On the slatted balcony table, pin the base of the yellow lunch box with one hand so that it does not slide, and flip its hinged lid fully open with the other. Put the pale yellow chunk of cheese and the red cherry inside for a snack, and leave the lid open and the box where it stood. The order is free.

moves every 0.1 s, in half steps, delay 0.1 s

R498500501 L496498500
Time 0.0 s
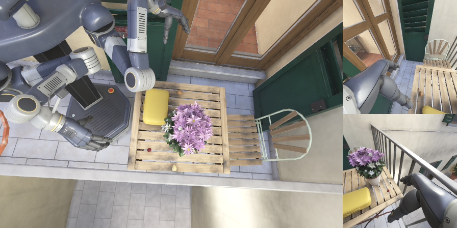C571 R449671287539587531565499424096t515488623i521606624m504606625r487607622l472604602e430661355 L520654389526590465417503445096t515512623i521394624m504394625r488393622l472396602e484655334

hold
R496498500i501500500r500489501l500498501
R496498500i502500500m501500500r500458494l502476507 L498498501
Rm502500500r502437467l506446496
Rm502500500r503449447l507439468
Ri501500500r502476456l505461455
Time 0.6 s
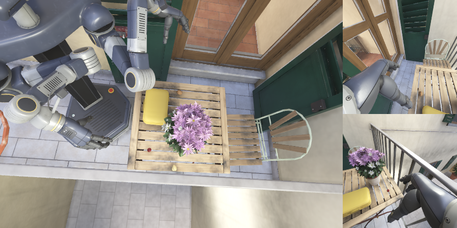C571 R449671287538587531565499424096t515488623i523605624m505606625r488563614l474578609e430661354 L520654389526590465417503445096t515512623i521394624m504394625r488393622l472396602e484655334

Rr501496479l501489465
Rl500501483
Rr500500498
Rr500501496l501500497
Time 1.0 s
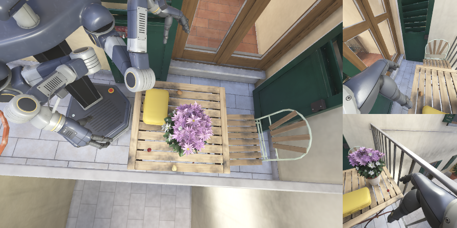C571 R449671287538587531565499424096t515488623i524605624m506606625r490539570l478539563e430661354 L520654389526590465417503445096t515512623i521394624m504394625r488393622l472396602e484655334

Li501500500r500511501l500502501
Rr500500498 Li502500500m501500500r500542494l502524507
Rr500500499 Li502500500m502500500r502564467l506554496
Lr503551448l507561468
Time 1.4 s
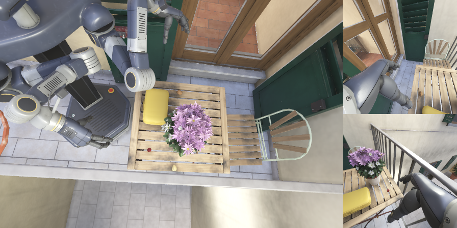C571 R449671287538587531565499424096t515488623i524605624m506606625r490540567l479539560e430661354 L520654389526590465417503445096t515512623i522395624m504394625r487409622l472402605e484655334

Lr502524456l504538454
Li501500500r501504479l502512463
Ll500500486
Lr500499495l501500495
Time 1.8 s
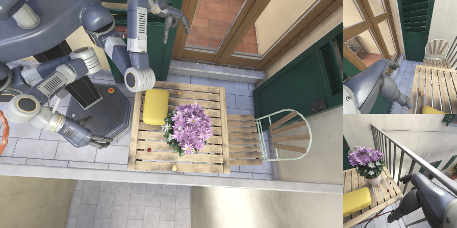C571 R449671287538587531565499424096t515488623i524605624m506606625r490540566l479539560e430661354 L520654389526590465417503445096t515512623i524394624m506394625r490461571l478461563e484655334

R498494501 L496494500l500500497
R498480501e500482500 L496478500r500500498l501500498e499484498
R496462500e501464497 L496462502r500500499l500500499e500466500
R496454500e501458497 L496454502e500458500
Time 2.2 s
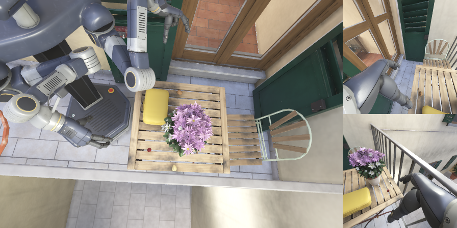C571 R449667287538587531565499424096t515488623i524605624m506606625r490540566l479539560e430657354 L520650389526590465417503445096t515512623i524394624m506394625r490460567l479461560e484650335

R496458500e501460497 L497458499e499462498
R498468501e501464502 L497468499e498468496
R498486501 L498484501
hold
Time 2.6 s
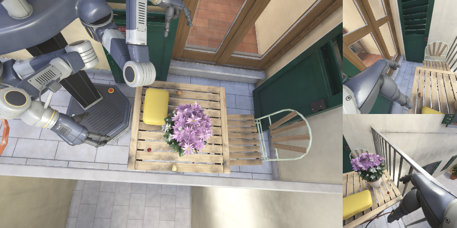C571 R449660287538587531565499424096t515488623i524605624m506606625r490540566l479539560e430650354 L520643389526590465417502445096t515512623i524394624m506394625r490460566l479461560e484644334

hold
R497496499
hold
hold
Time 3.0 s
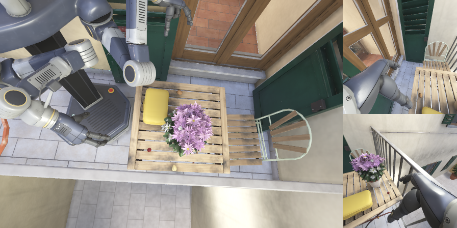C571 R449660287538587531565499424096t515488623i524605624m506606625r490540566l479539560e430650354 L520643389526590465417502445096t515512623i524394624m506394625r490460566l479461560e484643334

L496498500
R500502500498500501500
R503504497494502500500
R508506494492502501500e503528497
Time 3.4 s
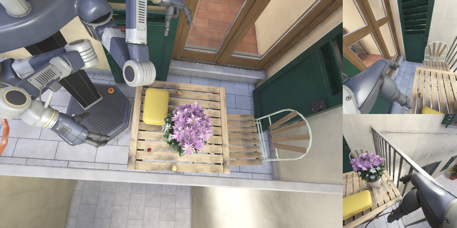C571 R449660287538587530565498424096t515488623i524605624m506606625r490540566l479539560e430650354 L520643389526590465417503445096t515512623i524394624m506394625r490460566l479461560e484643334

R512508493490500502500e504540494
R516512491486500504500e500544496
R518514490484502504500e497550499
R520518492482500503500e495560498
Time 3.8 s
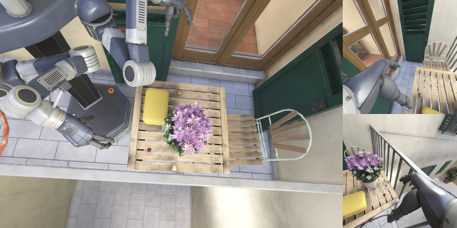C571 R453662285536591522564493424096t515488623i524605624m506606625r490540566l479539560e430658354 L520642389526590465417503445096t515512623i524394624m506394625r490460566l479461560e484644334

R526522494480500504500e491570493
R530524494480498504500e488576492
R532530498480496504500e482578488
R533536501478494505500e475584487
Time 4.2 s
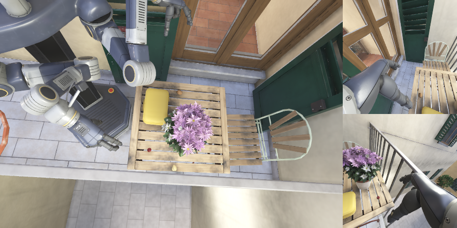C571 R459668282532594508565484426096t515488623i524605624m506606625r490540566l479539560e428673353 L520643389526590465417502445096t515512623i524394624m506394625r490460566l479461560e484644334

R535544505478492505500e468586485
R537550511481490506500e462586481
R535558516483488505500e454584478
R532568519483486507500e447584477
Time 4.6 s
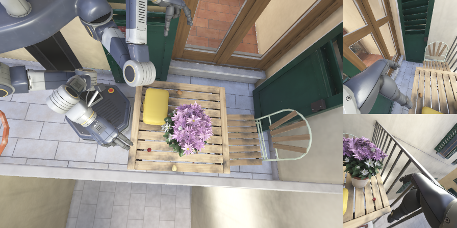C571 R468678284527596495571476434096t515488623i524605624m506606625r490540566l479539560e421691350 L520643389526590465417502445096t515512623i524394624m506394625r490460566l479461560e484643334

R527574523485486506500e440580475
R523580525491486504500e436574471
R524582527499486498500e431568466
R525578529510490492500e430560462
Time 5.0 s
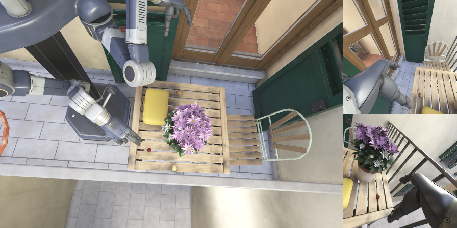C571 R474696288524596489579474444096t515488623i524605624m506606625r490540566l479539560e408709344 L520643389526590465417502445096t515512623i524394624m506394625r490460566l479461560e484644334

R526572530523496482500e428554458
R525566533537502474500e426548457
R517560534547504472500e425540462
R506556534554506473500e425532466
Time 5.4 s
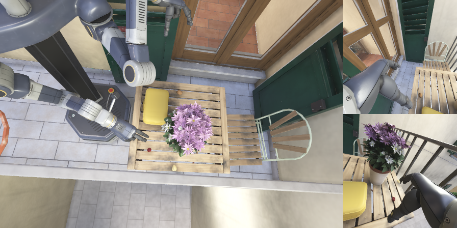C571 R481712296538592509576474440096t515488623i524605624m506606625r490540566l479539560e392722336 L520643389526590465417502445096t515512623i524394624m506394625r490460566l479461560e484644334

R497552534558510478500e427526470
R491548530558512482500e431518475
R485544526555512486500e436512481
R481538521552512489500e443508487
